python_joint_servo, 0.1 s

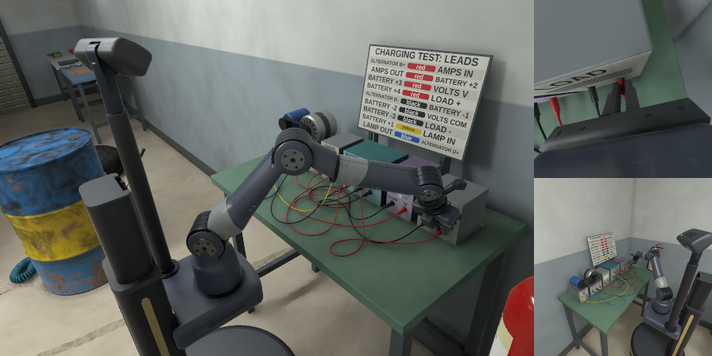R joints 40 50 52 21 57 -49, 610 -378 50, 48 0 -88, 0 -100 1, 11. Torso joints 398. Base. Camera -215 -816 723, 45 75 -48, 82 -56 -10
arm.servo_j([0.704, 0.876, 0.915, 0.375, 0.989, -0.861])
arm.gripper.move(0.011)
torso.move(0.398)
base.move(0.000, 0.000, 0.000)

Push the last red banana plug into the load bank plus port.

arm.servo_j([0.704, 0.874, 0.917, 0.375, 0.989, -0.860])
arm.gripper.move(0.026)
base.move(0.000, 0.000, 0.001)
